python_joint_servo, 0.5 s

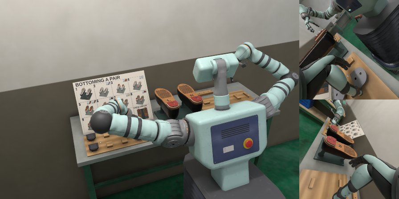R joints 71 89 -12 122 -96 98 154, 437 -224 228, 0 0 -100, 57 82 0, 81, tips 12 -10 103, 18 88 104, 3 89 105. L joints 40 114 -34 122 -54 65 83, 392 311 43, 0 0 -100, 0 100 0, 63, tips 12 -1 104, 18 -77 106, 3 -77 105. Torso joints 118. Base. Camera -710 601 913, 82 -27 -51, -33 -94 -4
right.servo_j([1.238, 1.550, -0.202, 2.122, -1.682, 1.719, 2.688])
right.gripper.move(0.081)
right.move_thumb(0.012, -0.010, 0.103)
right.move_index(0.018, 0.088, 0.104)
right.move_middle(0.003, 0.089, 0.105)
left.servo_j([0.691, 1.989, -0.589, 2.133, -0.945, 1.129, 1.453])
left.gripper.move(0.063)
left.move_thumb(0.012, -0.001, 0.104)
left.move_index(0.018, -0.077, 0.106)
left.move_middle(0.003, -0.077, 0.105)
torso.move(0.118)
base.move(0.000, 0.000, 0.000)

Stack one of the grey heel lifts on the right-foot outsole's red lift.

left.servo_j([0.662, 1.931, -0.599, 2.134, -1.007, 1.086, 1.484])
left.gripper.move(0.064)
left.move_middle(0.003, -0.078, 0.105)
